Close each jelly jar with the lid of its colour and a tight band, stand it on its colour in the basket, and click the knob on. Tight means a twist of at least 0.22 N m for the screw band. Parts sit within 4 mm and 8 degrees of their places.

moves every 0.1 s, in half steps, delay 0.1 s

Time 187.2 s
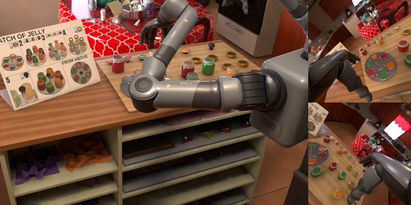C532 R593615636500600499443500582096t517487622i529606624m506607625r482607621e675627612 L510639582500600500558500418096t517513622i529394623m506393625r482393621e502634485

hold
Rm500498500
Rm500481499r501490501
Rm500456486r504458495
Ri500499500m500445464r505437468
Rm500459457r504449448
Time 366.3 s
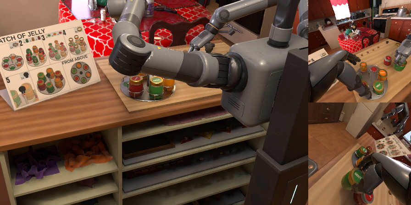C532 R561671627501600501418501442051t517513624i527580625m506580625r486543556e659593625 L496639597547588511523499403095t517509623i529398625m506397625r487460566e488601479

R543436556497402499500e469534519 L585538576509510462500
R547440559497400499500e448524516 L590538581509510462500
R545444555497400499500e436518512 L591538580507510463500
R541448551499400496500e431510505 L590538577506510461500e480556587
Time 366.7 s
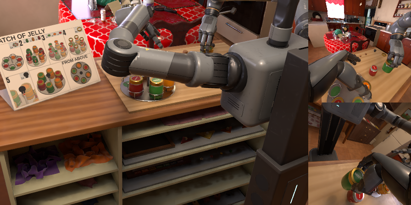C532 R571659640499600500479500402051t517513624i527580625m506580625r486543556e651599628 L516647614570571510515499401095t517509623i529398625m506397625r487460566e481612495

R535462540500400496500e429502500 L589538575506510461500e485560589
R527478530501400497500e437500499 L590538577504510462500
R515490518499406498500e447494495 L592540576504510462500
R505494507499412498500e451470485 L594538575504510462500
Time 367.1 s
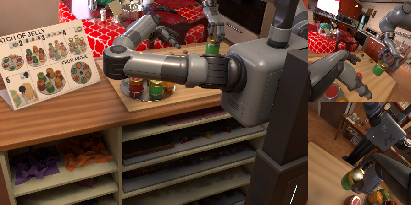C532 R577654647499600500550500414051t517513624i527580625m506580625r486543556e639599627 L536654631588546505506499400095t517509623i529398625m506397625r487460566e480627516

R500496500501414497500e457456478 L597538572503508463500
R499494496503416497500e470458479 L601538566501508463500
R498494494502444499500 L605536549501506474500
R499496496500478500500 L612532534501502487500
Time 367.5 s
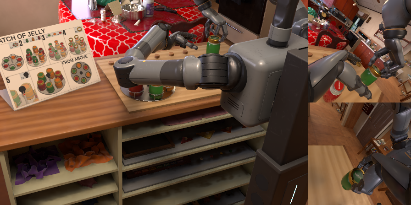C532 R577654647500600500587500451051t517513624i527580625m506580625r486543556e633592624 L555661644597524499499499400095t517509623i529398625m506397625r487460566e487642532

R502498499 L603526518
L581518505
L544508498
L516502496
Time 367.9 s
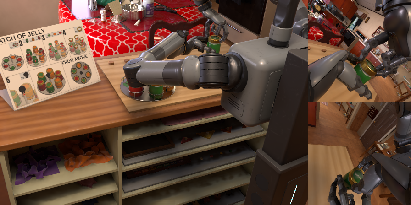C532 R577654648500600500589500455051t517513624i527580625m506580625r486543556e633592624 L576666648598521499499500400095t517509623i529398625m506397625r487460566e494648542

hold
hold
hold
hold
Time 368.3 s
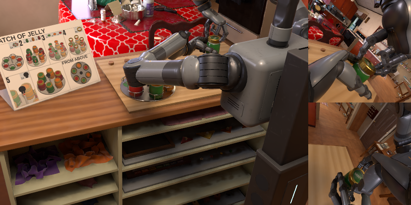C532 R577654647500600500589500455051t517513624i527580625m506580625r486543556e633592624 L576666647598521499499500400095t517509623i529398625m506397625r487460566e494647542

hold
L500498500500502500500t500497500i500501500m500502500
R499498498500502500500 Lt500491500i499507500m500507500
L500500500t500487500i499511500m500512500
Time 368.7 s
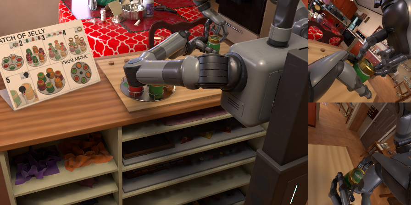C532 R577654647500600500589500455051t517513624i527580625m506580625r486543556e633592624 L576666647598521498498500400091t517506624i529399625m506399625r487460566e494647542

Lt500488500i499510499m500512500
Lt500488500i499510499m500512500
R502496499500506500500 Lt500486500i499511500m500512500
R502498499500542500500e499498498 Lt500493500i499513500m500512500
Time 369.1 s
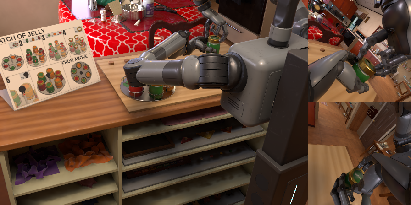C532 R577654647500600500588500452051t517513624i527580625m506580625r486543556e633592624 L576666647598521498498500400058t517489624i527415624m506415625r487460566e494648542

R502500499500580500500 Lt499500500i500501500m500500499
R501498502500598500500e520500503 Lt500489499i500504500m500504499r500500499
R503498503501602502500 Lt501477497i499508499m500508498r500500497
R503498501501600502500e550490502 Lt503470494i499514498m500514497
